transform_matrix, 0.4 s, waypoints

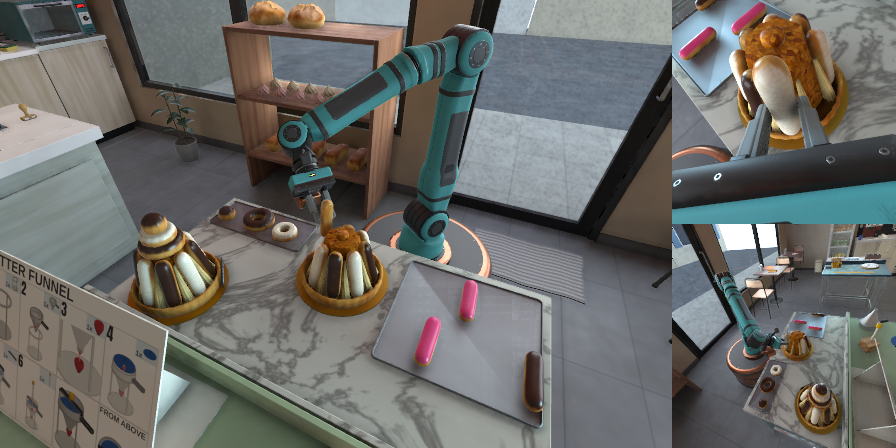R 550 -182 920, 47 63 -62, 81 -59 0, 30. Camera 1161 155 1444, -70 -35 -62, -44 90 0
matrix: 0.365 0.805 0.467 0.550 0.496 -0.593 0.635 -0.182 0.788 0.000 -0.615 0.920; gripper: 0.030

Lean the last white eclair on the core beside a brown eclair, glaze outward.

matrix: 0.360 0.801 0.479 0.562 0.477 -0.599 0.643 -0.168 0.802 -0.003 -0.597 0.879; gripper: 0.029
